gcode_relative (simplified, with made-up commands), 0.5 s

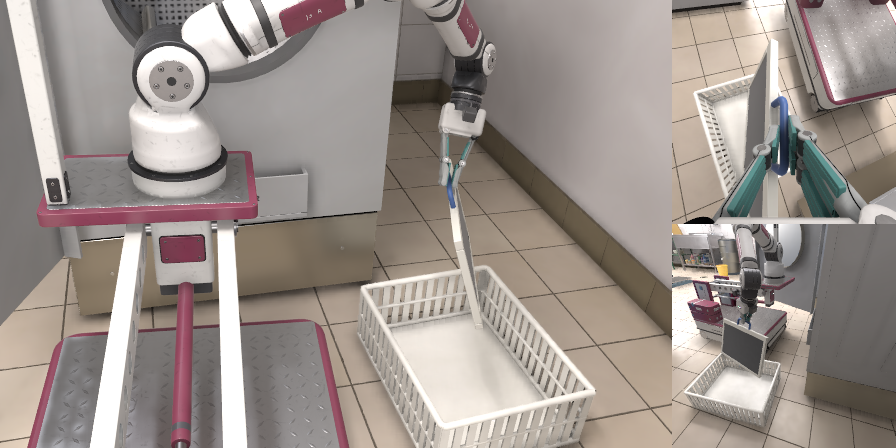R 459 -530 525, -43 23 -88, 24 96 13, 10. Camera -725 -76 1182, 83 -16 -53, -16 -99 5

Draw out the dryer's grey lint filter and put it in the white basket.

G91 G1 X-48.3 Y-84.9 Z-46.7 A-0.6 B0.2 C16.2 S0.5
